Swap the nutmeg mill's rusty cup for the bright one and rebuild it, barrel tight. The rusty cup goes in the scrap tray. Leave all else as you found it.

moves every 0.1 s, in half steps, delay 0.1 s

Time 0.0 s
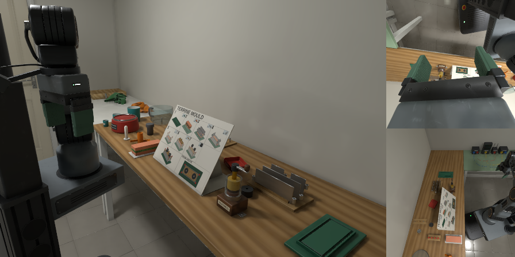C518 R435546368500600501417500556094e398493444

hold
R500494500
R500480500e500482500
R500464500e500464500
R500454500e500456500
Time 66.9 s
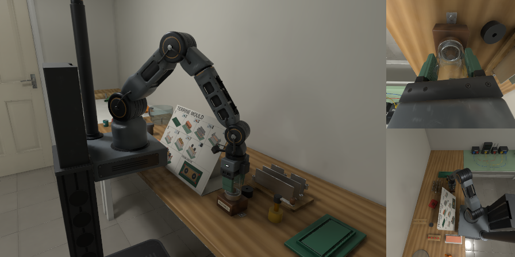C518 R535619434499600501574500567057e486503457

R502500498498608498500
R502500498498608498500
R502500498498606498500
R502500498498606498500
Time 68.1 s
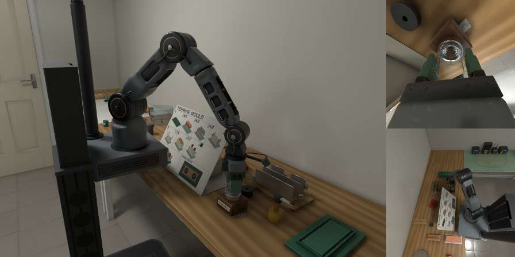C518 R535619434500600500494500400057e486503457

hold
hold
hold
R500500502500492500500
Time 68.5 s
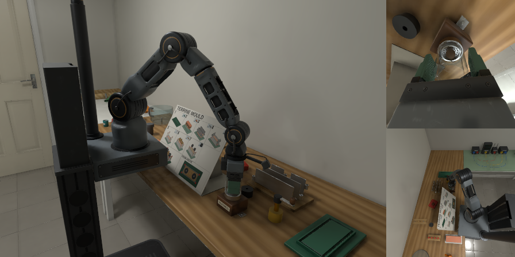C518 R535619434500600500484500401069e486503457

R500500500500454500500
R500500500498412500500
R500500500498394500500
R500500500500390500500
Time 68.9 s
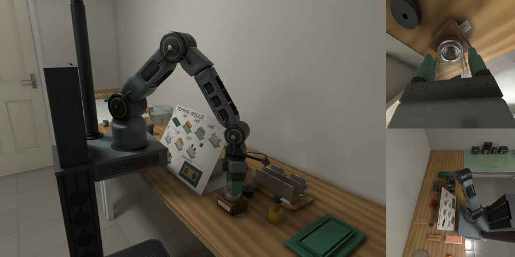C518 R535619434500600500517500401069e486503457

R500500500500388500500
R500500500500388500500
R500500500500390502500
R500500500498390502500
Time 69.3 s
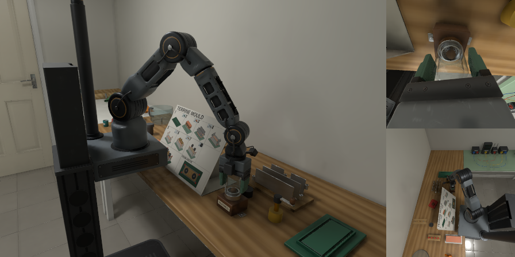C518 R535619434500600500584500446069e486503457

R500500500498390500500
R500500500500390500500
R500500498500388500500
R500500500500388500500
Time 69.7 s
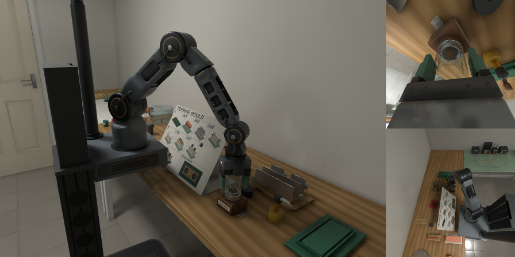C518 R535619434500600500597500524069e486503457

R500500500500388502500
R500498500498390502500
R500500500498388500500
R500500500500388500500
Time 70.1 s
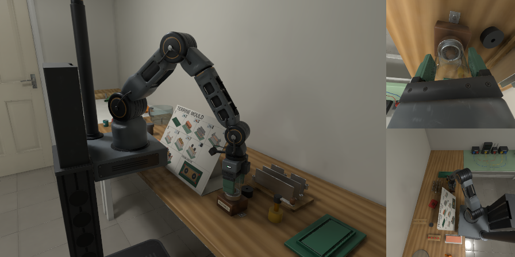C518 R535619434500600500548500588069e486503457

R500500500500388500500
R500500500500390500500
R500500500498390500500
R500500500498398500500
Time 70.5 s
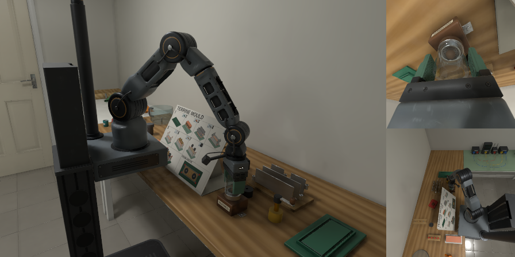C518 R535619434500600500467500594069e486503457

R500500500500434502500
R500500500500476502500
hold
R500500502500500500460
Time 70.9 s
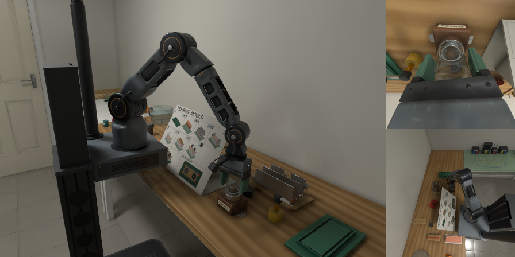C518 R535619434500600500426500567069e486503457

R500500500500500500460
R500500500500502500460
hold
hold
R500500500500500500460
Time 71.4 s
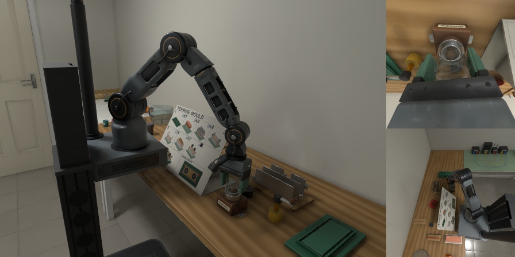C518 R535619434500600500426500568061e486503457

R502498498500500498490
R502498500500500498490
R502498500500500498490
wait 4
R502498498500522498500
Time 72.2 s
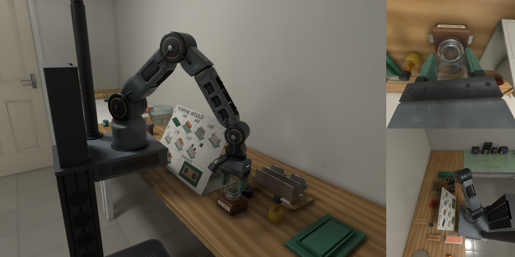C518 R535619434499600500426500568057e486503457

R502500500500548498500
R502500500500574498500
R502500500500594498500
R502500500500600498500
